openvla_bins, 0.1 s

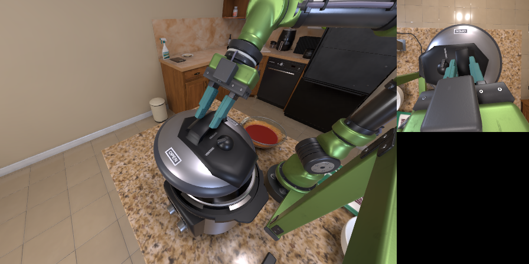R 22 -32 301, -46 83 32, -74 -56 37, 32. Camera 552, 0 -74 -68

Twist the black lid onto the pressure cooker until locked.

133 134 127 126 127 125 0
